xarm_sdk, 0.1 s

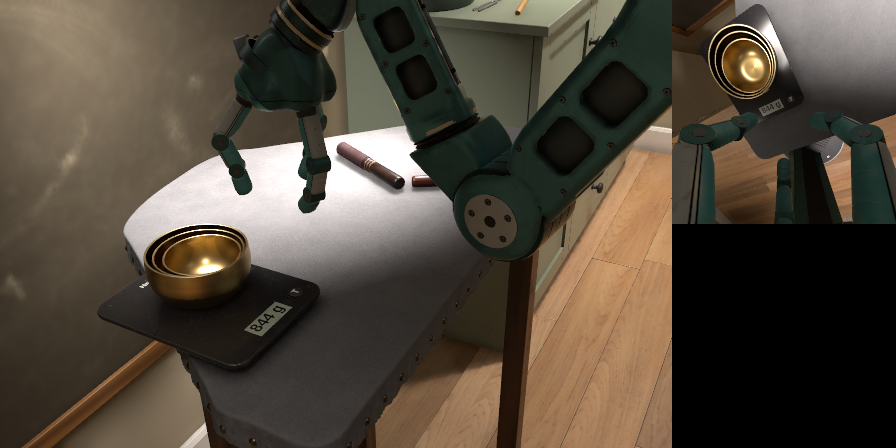R 373 297 171, 2 9 -100, -19 -98 -9, 70, tips 0 -43 152, 37 22 152, -38 22 152. Camera -331 396 518, 85 -18 -49, -24 -97 -5
arm.set_servo_cartesian([373.5, 297.4, 171.4, -175.0, 0.0, -11.2])
arm.set_gripper_position(403)
arm.move_thumb(0.0, -43.5, 152.3)
arm.move_index(37.3, 21.6, 152.4)
arm.move_middle(-37.5, 21.7, 152.3)

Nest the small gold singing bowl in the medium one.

finish()
